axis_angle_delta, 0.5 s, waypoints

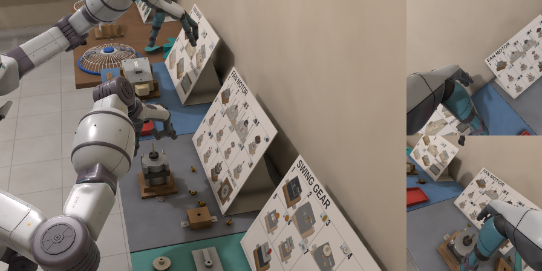R 645 21 159, 0 8 -100, 85 53 4, 83, tips 22 -13 152, 21 128 153, 9 54 93. L 709 398 321, 0 0 -100, -100 0 0, 119, tips 22 14 152, 30 -130 154, 6 -130 154. Camera 737 -1275 1004, 3 84 -54, 100 -5 -2

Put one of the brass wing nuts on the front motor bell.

right position: 5.8 -3.3 -5.0; rotation: -0.05 -0.08 1.00 20.7; gripper: 5.4; thumb: 0.0 2.2 0.1; index: 0.0 -2.1 0.1; middle: 0.0 0.0 0.0
left position: 0.0 0.0 0.0
